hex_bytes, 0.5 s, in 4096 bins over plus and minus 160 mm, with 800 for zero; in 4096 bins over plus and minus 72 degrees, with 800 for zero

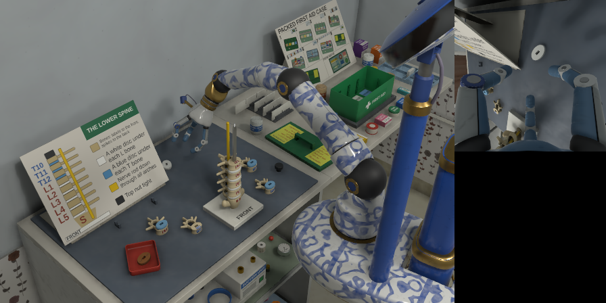R -155 1188 1600, -53 81 -26, 74 59 32, 69, tips 0 -43 147, 37 21 146, -37 21 146. Base. Camera 2102, 0 61 79, 100 1 0

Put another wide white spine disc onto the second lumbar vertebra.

93874ABB18848A18CB83F800800800800800800800800800800800800
